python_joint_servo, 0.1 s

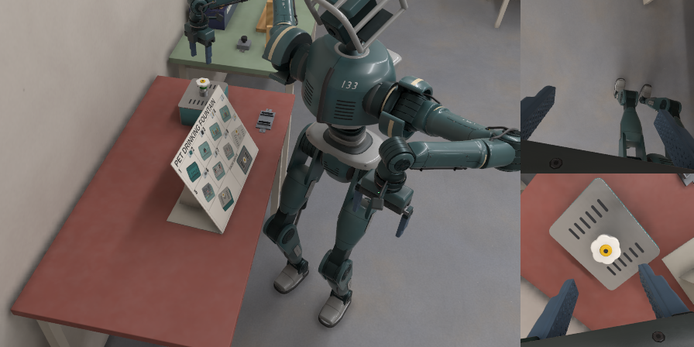R joints 67 145 -78 114 -74 81 -30, 73 -588 264, 0 0 -100, 1 100 0, 68. L joints 136 68 -119 109 -70 98 -142, 393 341 341, 0 0 -100, 0 -100 0, 110. Torso joints 439. Base. Camera 1210 628 1268, -56 -45 -70, -65 76 3
right.servo_j([1.173, 2.536, -1.362, 1.993, -1.284, 1.422, -0.515])
right.gripper.move(0.068)
left.servo_j([2.371, 1.189, -2.082, 1.910, -1.228, 1.707, -2.470])
left.gripper.move(0.110)
torso.move(0.439)
base.move(0.000, 0.000, 0.000)

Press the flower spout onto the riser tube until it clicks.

finish()
